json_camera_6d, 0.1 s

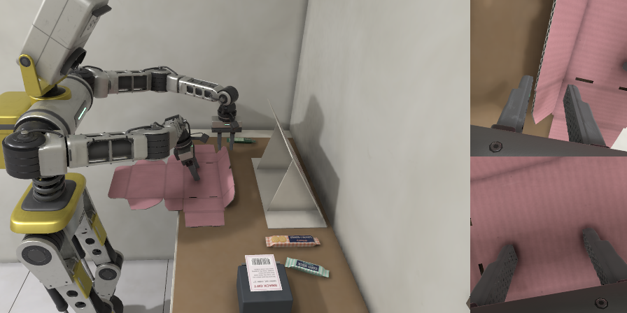R -146 55 1386, 30 79 54, 11 53 -84, 70. L -37 -39 1421, -5 85 53, -99 2 -13, 34. Base. Camera 808, 6 -85 -52
{"right": {"position": [-0.146, 0.055, 1.386], "rotation": [0.948, -0.311, -0.067, 0.113, 0.527, -0.842], "gripper": 0.070}, "left": {"position": [-0.037, -0.039, 1.421], "rotation": [0.117, 0.529, -0.840, -0.992, 0.015, -0.128], "gripper": 0.034}, "base": [0.000, 0.000, 0.000]}

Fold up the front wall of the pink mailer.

{"right": {"position": [-0.147, 0.066, 1.391], "rotation": [0.951, -0.303, -0.060, 0.114, 0.524, -0.844], "gripper": 0.070}, "left": {"position": [-0.023, -0.024, 1.432], "rotation": [0.117, 0.528, -0.841, -0.991, 0.012, -0.130], "gripper": 0.034}, "base": [0.000, 0.000, -0.001]}
